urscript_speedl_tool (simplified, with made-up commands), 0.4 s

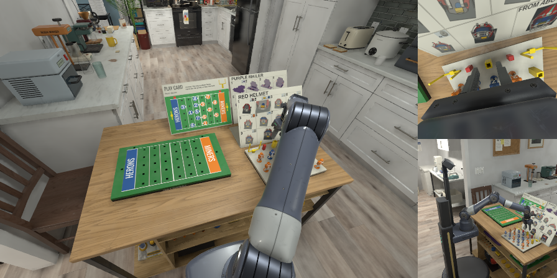R 364 617 675, -5 98 17, 95 0 32, 40. Base. Head -14 44. Camera 726, 0 69 72, 100 0 0

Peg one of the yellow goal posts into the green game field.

speedl(in_tool([-0.007, 0.001, 0.030, 0.00, 0.00, 0.00]), a=5)
rq_move(167)
set_base([0.000, 0.000, 0.000])
set_head([0.00, 0.00])
